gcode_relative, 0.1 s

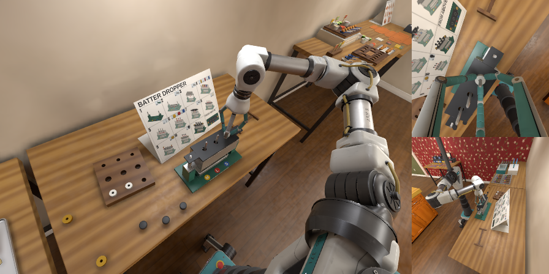R 425 -299 1052, 1 0 -100, -99 13 -1, 21, tips 0 -17 199, 14 8 198, -15 9 199. Base. Camera 216 175 1627, 34 -53 -78, -73 -67 13

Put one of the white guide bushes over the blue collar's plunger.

G91 G1 X0.3 Y0.1 Z-0.7 A0.0 B0.0 C0.0 S6.3
M100 (index) 0.4 0.9 0.9
